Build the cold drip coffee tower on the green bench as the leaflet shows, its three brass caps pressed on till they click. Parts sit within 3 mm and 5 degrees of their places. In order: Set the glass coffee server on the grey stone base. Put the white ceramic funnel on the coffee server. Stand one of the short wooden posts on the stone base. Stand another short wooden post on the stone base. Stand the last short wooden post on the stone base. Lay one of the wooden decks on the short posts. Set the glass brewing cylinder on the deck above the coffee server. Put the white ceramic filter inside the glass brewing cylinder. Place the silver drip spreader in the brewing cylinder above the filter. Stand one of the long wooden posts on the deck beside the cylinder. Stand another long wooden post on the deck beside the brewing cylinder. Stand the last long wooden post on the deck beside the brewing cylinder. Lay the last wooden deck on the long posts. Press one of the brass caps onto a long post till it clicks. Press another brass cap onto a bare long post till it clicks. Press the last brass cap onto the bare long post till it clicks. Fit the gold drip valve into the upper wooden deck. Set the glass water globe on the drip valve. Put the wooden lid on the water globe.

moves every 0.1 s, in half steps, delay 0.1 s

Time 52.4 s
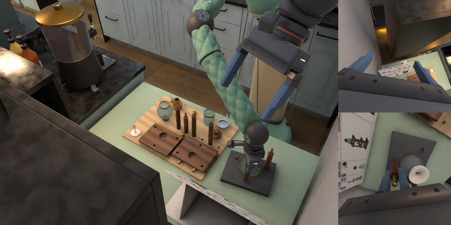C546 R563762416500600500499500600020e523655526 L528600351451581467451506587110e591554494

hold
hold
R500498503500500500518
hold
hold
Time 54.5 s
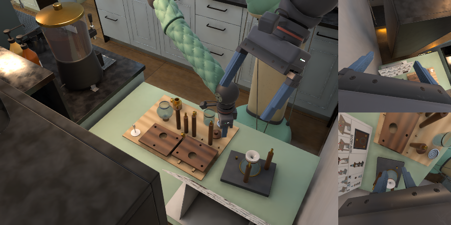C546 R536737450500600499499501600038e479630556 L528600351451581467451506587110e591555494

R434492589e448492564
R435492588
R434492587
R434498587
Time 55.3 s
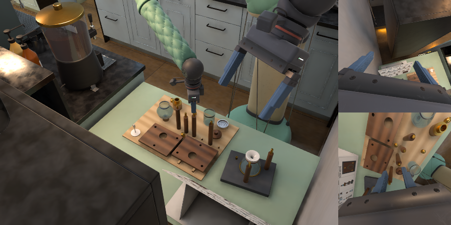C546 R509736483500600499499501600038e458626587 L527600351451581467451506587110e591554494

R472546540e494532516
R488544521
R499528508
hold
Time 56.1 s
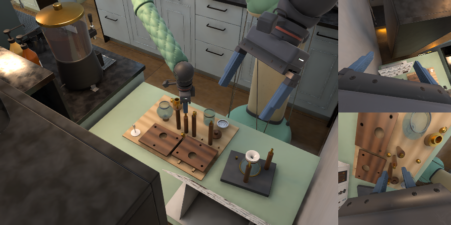C546 R502747493500600500499500600038e455630594 L527600351451581467451506587110e591554494

hold
R503498498
hold
R504496499
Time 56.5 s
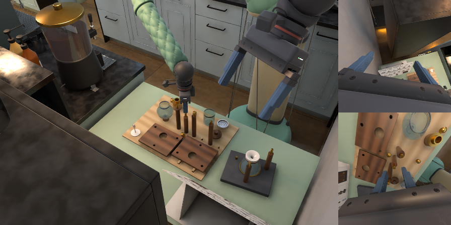C546 R502747492500600500499500600038e455630594 L527600351451581467451506587110e591554493

hold
hold
R503516500
R503538500
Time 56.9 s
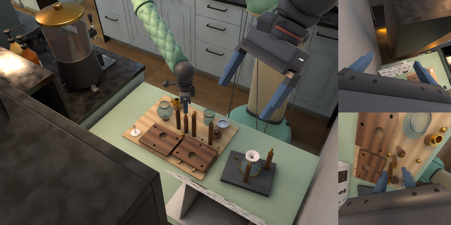C546 R502747492500600500499500600038e456631593 L527600351451581467451506587110e591554494

R502550503
R501548502
R503548500
R503544500e514534475
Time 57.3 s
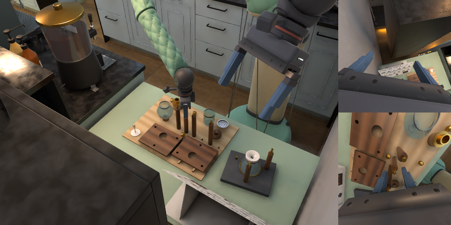C546 R502758492500600500499500600038e457638591 L527600351451581467451506587110e591554493

R504540502
R503528500
R503512500
hold
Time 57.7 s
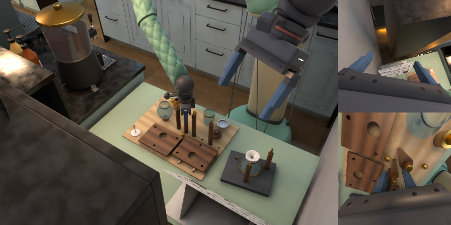C546 R502766492500600500499500600038e458641589 L527600351451581467451506587110e591555494

hold
R503498500501500502462
R503498500
hold
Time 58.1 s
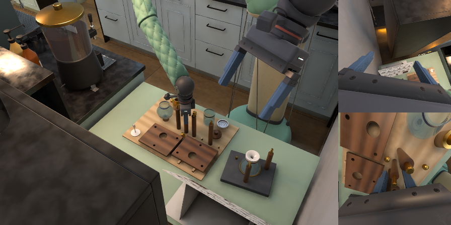C546 R502767492500600500499500600038e458641589 L527600351451581467451506587110e591555493

hold
hold
hold
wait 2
R503472500
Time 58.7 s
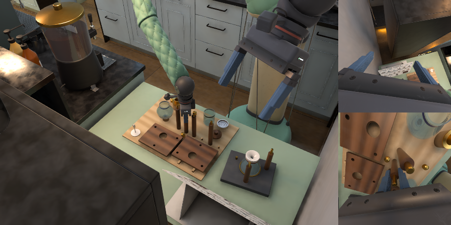C546 R502767492500600500499500600020e458641589 L527600351451581467451506587110e591555493

R503448500
R500430493
R498426484
R495424455
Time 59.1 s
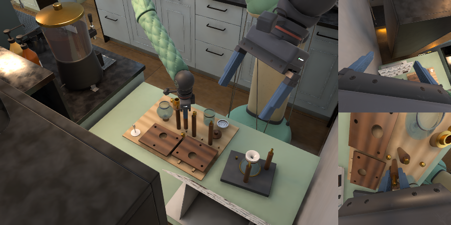C546 R501754490500600500499500600020e457634591 L527600351451581467451506587110e591555494

R499434430e523480447
R518444411
R540456408
R565468419
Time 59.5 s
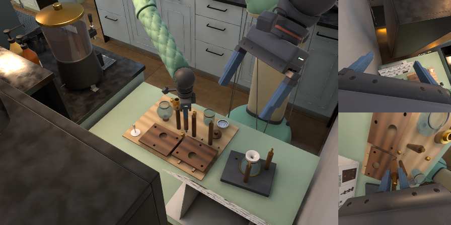C546 R503744476500600501499499600020e460630583 L527600351451581467451506587110e591555493

R582474432
R591480445e553512420
R600484451e558514419
R602490454e560518423
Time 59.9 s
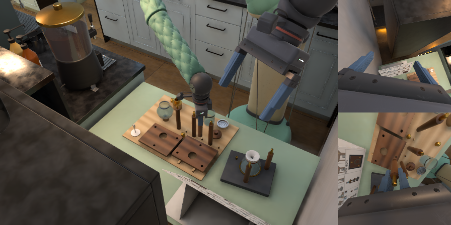C546 R520739462500600501499499600020e469630568 L527600351451581467451506587110e591555494

R603496458e561524427
R601502459e562528431
R601512459e568534429
R596524459e569542436
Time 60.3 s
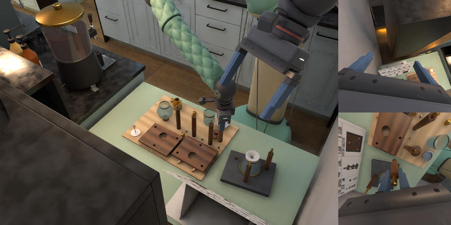C546 R544740451500600501499499600020e484632550 L527601351451581467451506587110e591555494

R586534463e570548440
R563544475e557552456
R534542486e540548474
R512524496e524534485
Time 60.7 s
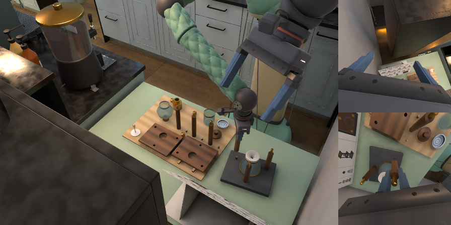C546 R558749445500600501499499600020e495639541 L528601350451581467451505587110e591555494

R502506503
hold
hold
hold
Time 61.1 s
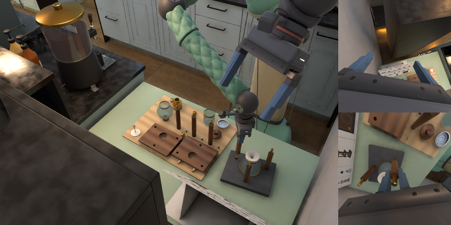C546 R558750445500600500499500600020e495640541 L527600351451581467451506587110e591555494

hold
R500498503
R498498504
hold
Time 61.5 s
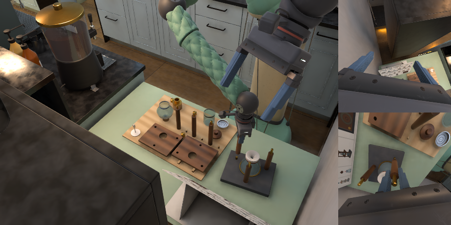C546 R558750445500600500499500600020e495640541 L528601351451581467451506587110e591555494

hold
hold
hold
R500516503
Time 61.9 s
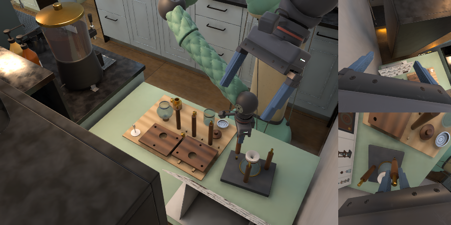C546 R558750445500600500499500600020e495640541 L528600351451581467451506587110e591555494

R500536503
R500536503
R500524500
R502520503
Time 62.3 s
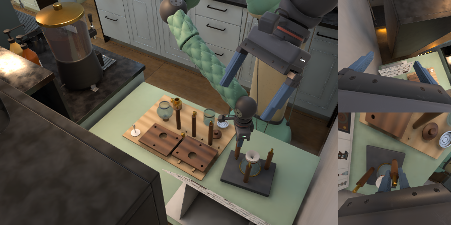C546 R558757445500600500499500600020e497645540 L528601351451581467451506587110e591555494

R502518503
R500518503
R500518503
R500510503
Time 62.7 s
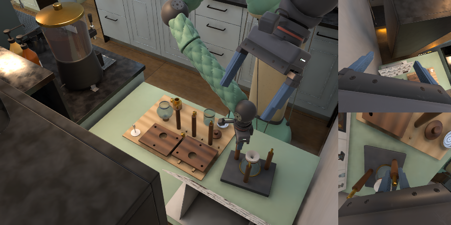C546 R558762445500600500499500600020e498648540 L528600351451581467451506587110e591555494

hold
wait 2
R501498504500500500518
hold
hold
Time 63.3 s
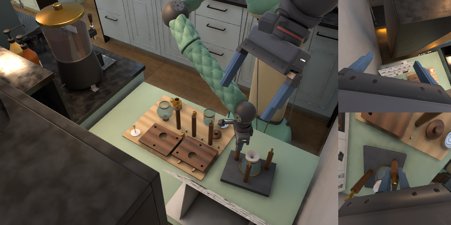C546 R558763445500600500499500600021e498648540 L528600351451581467451506587110e591555494

R500498503
R500492503
R500468503
R500440503
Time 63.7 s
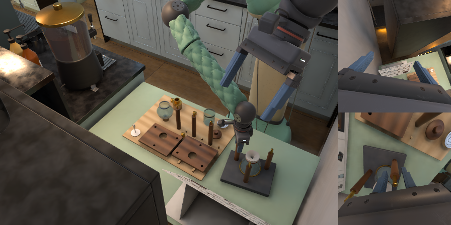C546 R558762445500600501499499600038e497647540 L528601351451581467451506587110e591555494

R498416504499498498500
R490408507499494498507
R457424523500486500500
R423450540500478500513e452472539
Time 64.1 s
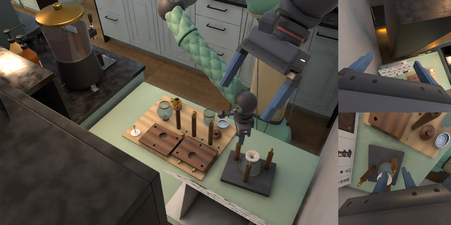C546 R556746445500600500496500600038e491637544 L528600351451581467451506587110e591555494

R401474551500476500500
R398490553500476500519
R395502556500476500500
R395504553500476500519
